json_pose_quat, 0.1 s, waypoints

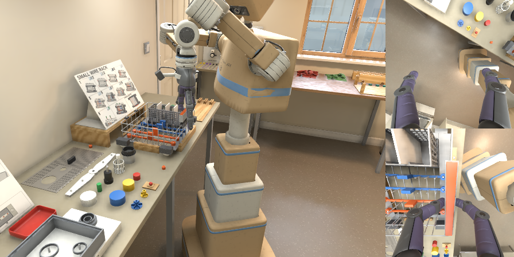R 245 -149 176, -1 2 -100, -86 50 2, 13, tips 0 -15 145, 0 15 146. L 370 423 397, 0 0 -100, 0 -100 0, 126, tips 0 75 146, 0 -74 147. Base. Camera 529 1186 725, -21 -88 -43, -98 22 3
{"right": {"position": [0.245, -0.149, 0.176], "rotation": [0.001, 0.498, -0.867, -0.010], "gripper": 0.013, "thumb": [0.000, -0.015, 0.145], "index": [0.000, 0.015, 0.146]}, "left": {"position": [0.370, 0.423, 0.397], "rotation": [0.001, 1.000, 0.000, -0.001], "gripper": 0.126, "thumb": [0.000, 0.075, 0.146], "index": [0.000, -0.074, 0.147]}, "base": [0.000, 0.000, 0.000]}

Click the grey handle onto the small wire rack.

{"right": {"position": [0.245, -0.149, 0.167], "rotation": [0.001, 0.499, -0.867, -0.010], "gripper": 0.000, "thumb": [0.000, 0.011, 0.130], "index": [0.000, -0.024, 0.120]}, "left": {"position": [0.370, 0.423, 0.396], "rotation": [0.000, 1.000, 0.000, -0.001]}}
